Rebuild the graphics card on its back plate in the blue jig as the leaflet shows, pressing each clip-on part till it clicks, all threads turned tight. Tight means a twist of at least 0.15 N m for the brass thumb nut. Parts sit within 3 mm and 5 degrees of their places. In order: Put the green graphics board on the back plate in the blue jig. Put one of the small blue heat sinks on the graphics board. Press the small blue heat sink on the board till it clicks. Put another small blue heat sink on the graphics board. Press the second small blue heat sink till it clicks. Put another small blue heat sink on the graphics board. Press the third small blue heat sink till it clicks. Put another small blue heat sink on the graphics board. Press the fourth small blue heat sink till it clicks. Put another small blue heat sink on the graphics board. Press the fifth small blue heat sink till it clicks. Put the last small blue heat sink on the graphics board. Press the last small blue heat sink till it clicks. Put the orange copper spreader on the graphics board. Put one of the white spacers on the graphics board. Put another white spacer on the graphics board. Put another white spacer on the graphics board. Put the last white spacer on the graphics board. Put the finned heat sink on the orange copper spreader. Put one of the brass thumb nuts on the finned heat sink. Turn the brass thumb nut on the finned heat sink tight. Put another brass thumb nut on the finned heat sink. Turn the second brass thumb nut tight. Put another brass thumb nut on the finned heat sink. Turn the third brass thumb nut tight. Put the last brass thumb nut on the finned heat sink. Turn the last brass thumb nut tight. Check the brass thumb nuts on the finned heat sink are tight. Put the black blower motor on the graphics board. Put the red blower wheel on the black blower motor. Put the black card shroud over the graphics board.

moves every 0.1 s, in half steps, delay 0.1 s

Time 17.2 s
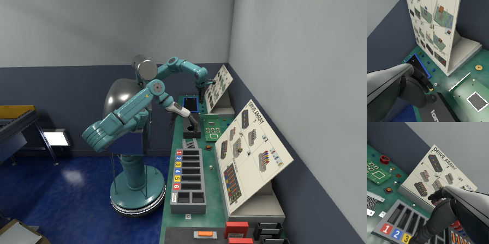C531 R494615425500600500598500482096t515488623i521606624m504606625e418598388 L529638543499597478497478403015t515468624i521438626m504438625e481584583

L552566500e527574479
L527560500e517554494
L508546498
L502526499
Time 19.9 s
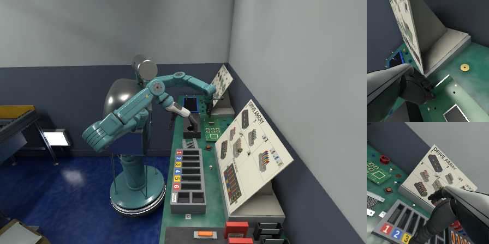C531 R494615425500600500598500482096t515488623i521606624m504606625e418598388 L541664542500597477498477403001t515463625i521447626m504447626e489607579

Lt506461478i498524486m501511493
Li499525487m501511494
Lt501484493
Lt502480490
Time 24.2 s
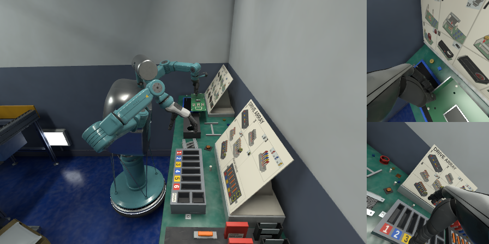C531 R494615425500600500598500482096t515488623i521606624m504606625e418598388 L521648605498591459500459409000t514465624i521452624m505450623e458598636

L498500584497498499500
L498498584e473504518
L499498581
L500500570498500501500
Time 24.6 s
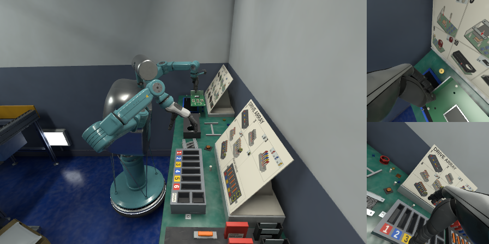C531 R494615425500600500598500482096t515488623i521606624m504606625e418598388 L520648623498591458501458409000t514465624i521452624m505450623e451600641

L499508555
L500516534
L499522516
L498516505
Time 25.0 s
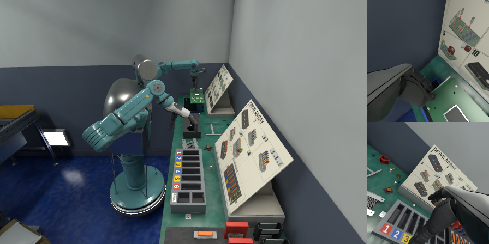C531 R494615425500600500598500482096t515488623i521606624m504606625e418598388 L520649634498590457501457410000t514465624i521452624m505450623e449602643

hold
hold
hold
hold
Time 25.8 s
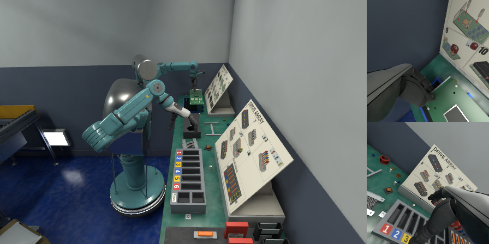C531 R494615425500600500598500482096t515488623i521606624m504606625e418598388 L518652637498591458501458409000t514465624i521452624m505450623e447603645

L457504534
L457504531
L467508524498500501500
L481510515
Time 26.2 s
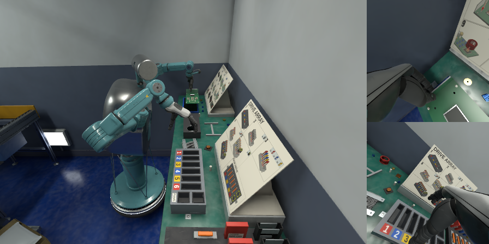C531 R494615425500600500598500482096t515488623i521606624m504606625e418598388 L510653643498591458501458409000t514465624i521452624m505450623e438606649

L490512507
L496512502
L500508500
hold
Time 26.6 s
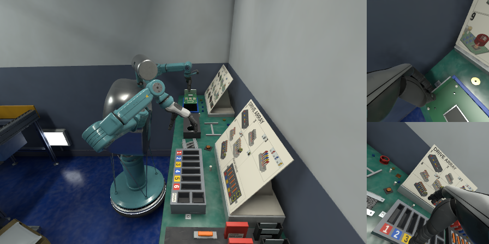C531 R494615425500600500598500482096t515488623i521606624m504606625e418598388 L507655645498590457501457410000t514465624i521452624m505450623e435607650

hold
hold
hold
L500498500501500502500
L500498500503500501500
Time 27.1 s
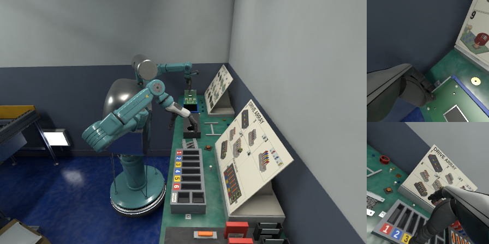C531 R494615425500600500598500482096t515488623i521606624m504606625e418598388 L507656645498591458501458409000t514465624i521452624m505450623e435607650

L499500498504498500500
L499500498504500500500
L499500498504500500500
L499500498504500500500
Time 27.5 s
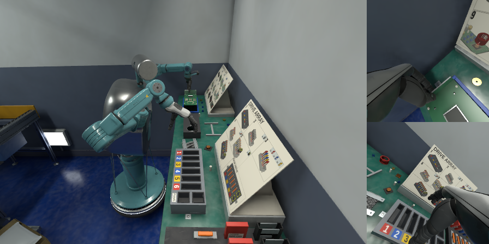C531 R494615425500600500598500482096t515488623i521606624m504606625e418598388 L507656645497592461502461408000t514465624i521452624m505451623e436607650

hold
L500500500
L500500500500500500500
hold
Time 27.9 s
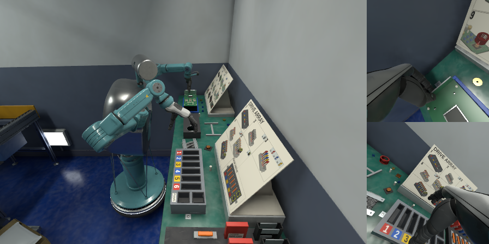C531 R494615425500600500598500482096t515488623i521606624m504606625e418598388 L507656645497593463502463407000t514465624i521452624m505451623e436607650

hold
L499500498501500502500
L501502497503500501500e504492498
L501504497504500500500
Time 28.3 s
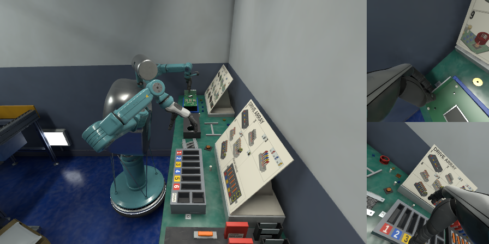C531 R494615425500600500598500482096t515488623i521606624m504606625e418598388 L507656645497593464502464407000t514465624i521452624m505451623e436607650

L499504498504500500500
L499510498
L500518500
L500526500500500500500
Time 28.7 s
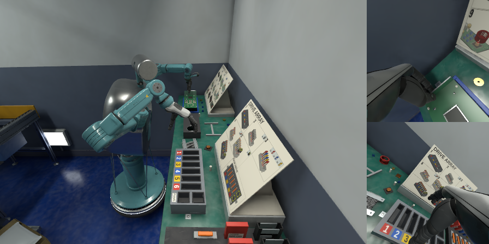C531 R494615425500600500598500482096t515488623i521606624m504606625e418598388 L507658645497594467502467406000t514465624i521452624m505451623e436606649

L500528500
L500526500
L500520500
hold
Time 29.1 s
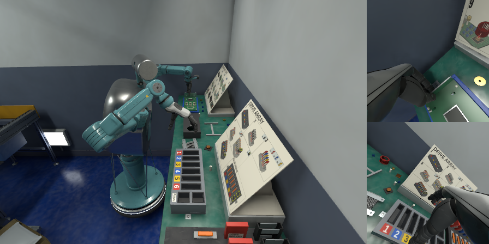C531 R494615425500600500598500482096t515488623i521606624m504606625e418598388 L507663645497595468502468405000t514465624i521452624m505451623e436608650

L500502500
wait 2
L500502500500500500500t502481493i498515492m500504498
Lt502491498i500497501m500508491
Lt501512503i499472506m501512475
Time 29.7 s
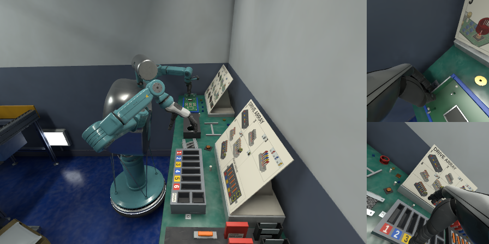C531 R494615425500600500598500482096t515488623i521606624m504606625e418598388 L507664645497595468502468405000t514465624i521453624m504451623e436609650

Lt499538501i497451503m502509460
Lt499537500i495451499m503503460
Lt501534496i496468495m501498473
Lt501519496i496483495
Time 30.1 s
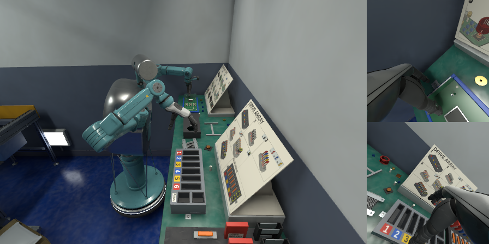C531 R494615425500600500598500482096t515488623i521606624m504606625e418598388 L507665645497595467502468405051t514498626i518407627m506458581e436609650

Li498490497m500499496
hold
hold
L502482499t500498501i500503501
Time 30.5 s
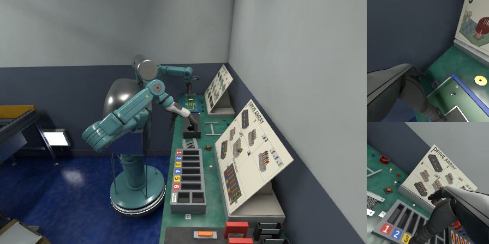C531 R494615425500600500598500482096t515488623i521606624m504606625e418598388 L507665645497594467502467405071t515512623i515395624m507457575e436609650

L508464498502500499500t500492501i500510501
L528452492508504498500t500489501i500512501
L553452486513508500500t500487501i500511500
L578468473520512499500i500511500e573466462
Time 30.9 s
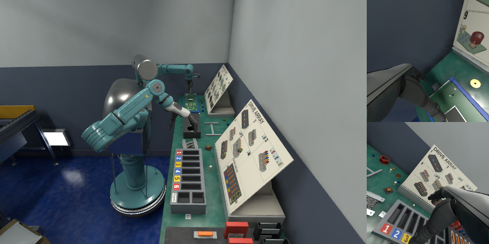C531 R494615425500600500598500482096t515488623i521606624m504606625e418598388 L512656643497596472499472404056t515502625i515407625m507456574e442605647

L592486457525516496500t500494499i500513500e587472450
L584498432529518494500t500497498i500513500e583484448
L569500410528518492500t500493499i500512500e573486446
L547506413523514493500t500489500i500512500
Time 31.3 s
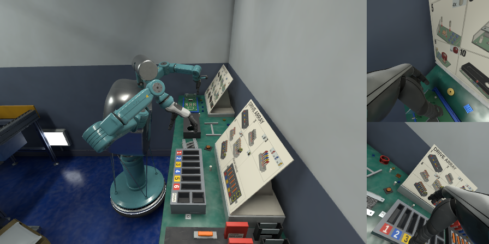C531 R494615425500600500598500482096t515488623i521606624m504606625e418599388 L529655631497600491487491401040t515494624i515422625m507456574e459601636

L529512426518512495500t500488500i500512500
L515526454512508496500t500489500i500505500
L507532478t500490500i500505500
L502524495t500490500
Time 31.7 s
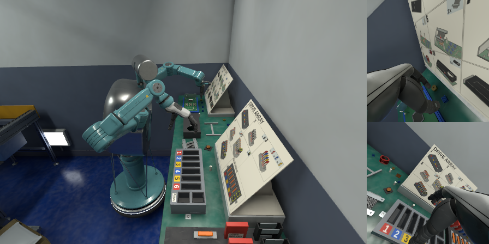C531 R494615425500600500598500482096t515488623i521606624m504606625e418599388 L534658621500600500481500402024t515482624i515432625m507456574e465601631

Lt501500500i500502500
Lt501491498i501512497m500500498
L500500500t500498500i500501500m499500500
Lt500496500
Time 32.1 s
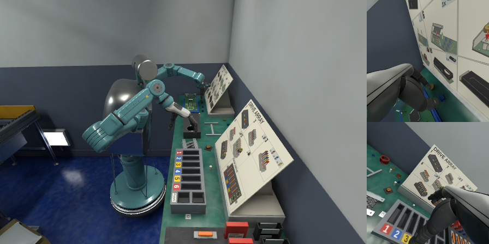C531 R494615425500600500598500482096t515488623i521606624m504606625e418599388 L534660620500600500481500402013t516475624i516439624m507456574e465602631

Lt500501501i500497501m500500501
L500506500t500490497i501509497m500500498
L501518497500504500500t500499500i499500500m501500500
L501532497500506500500t499499500i499496500
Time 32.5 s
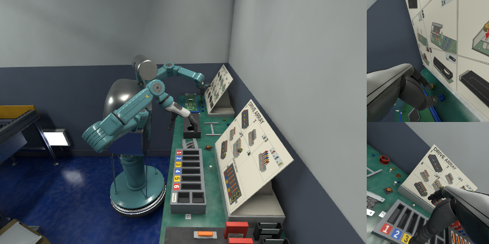C531 R494615425500600500598500482096t515488623i521606624m504606625e418599388 L534661620500600500481500402007t516470623i516441624m506456573e465602631

L502544495500508500500i499493502m500500501
L500544496500506500500t500501501
L501538497
L500524500
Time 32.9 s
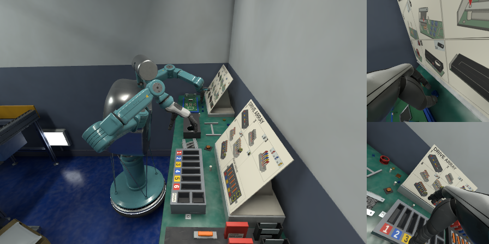C531 R494615425500600500598500482096t515488623i521606624m504606625e418599388 L534669619500600500476500403011t515472624i515435626m506456574e466606631

hold
L500502500
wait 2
Lt500494500i500506500
hold
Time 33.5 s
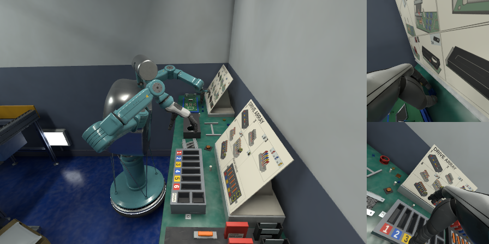C531 R494615425500600500598500482096t515488623i521606624m504606625e418599388 L534672619500600500476500403011t515471625i515435626m506456574e466608632

Lt500494500i501506500
Lt500495500i501507500
Lt500498499i501503499
Lt500496498i500505498m500500498
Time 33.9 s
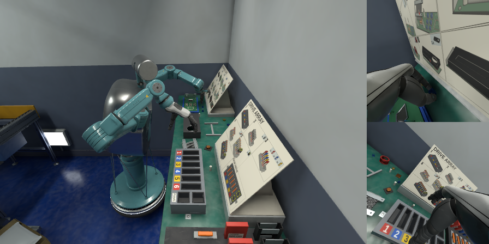C531 R494615425500600500598500482096t515488623i521606624m504606625e418599388 L534671619500600500476500403003t515466625i516440627m506456574e466608632

Lm500500497
Lt501493499i501506499
L500492500m500500497e499490498
L501476502t500494499m500500497e496484500
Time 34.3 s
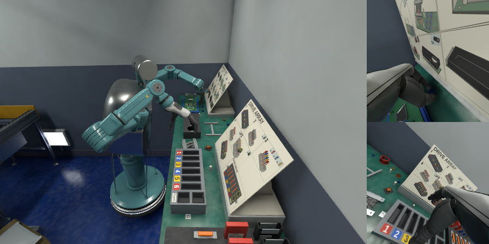C531 R494615425500600500598500482096t515488623i521606624m504606625e418599388 L534671619500600500476500403003t515466625i516441626m506456571e466608632

L497466499500506500500e489482506
L491470496500518500500e482486514
L486478489500534500500e470488525
L477490487500548500500e458490533
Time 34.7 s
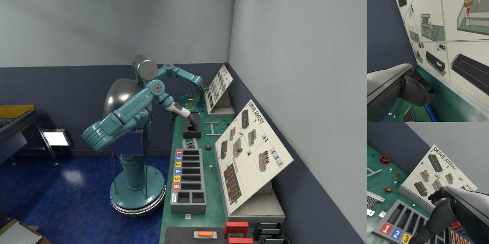C531 R494615425500600500598500482096t515488623i521606624m504606625e418598388 L532665618500600500464500407003t515466625i516441626m506456569e463604634

L472498485498558501500
L470500482498564501500
L470500482500566500500
L470500482500566500500
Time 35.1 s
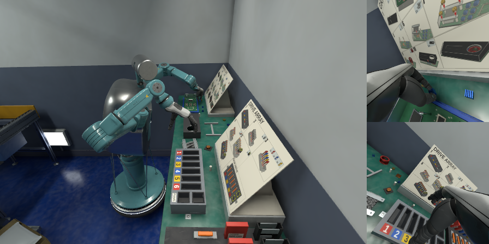C531 R494615425500600500598500482096t515488623i521606624m504606625e418598388 L526665615500600500427500432003t515466625i516441626m506456569e451605643

L470500482498564501500
L470500482498564501500e439510529
L471500483500564500500e444506522
L471500483500562500500
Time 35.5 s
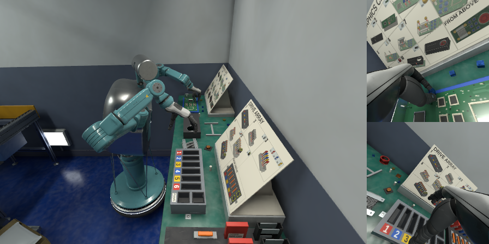C531 R494615425500600500598500482096t515488623i521606624m504606625e418598388 L521665611500600500406500466003t515466625i516441626m506456569e442607647

L475500486500552500500t501494499m500500499
L481502490498538501500
L490500494498524501500
hold
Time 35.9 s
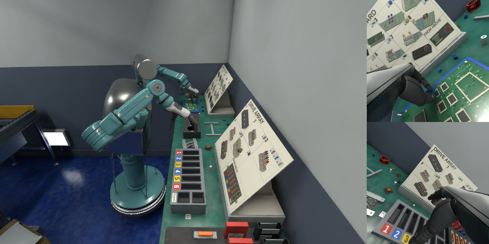C531 R494615425500600500598500482096t515488623i521606624m504606625e417598388 L516665609500600500400500500003t515466625i516441626m506456568e433608651

hold
hold
L504506500500496500500
L506510499500494500500
L504512500500494500500
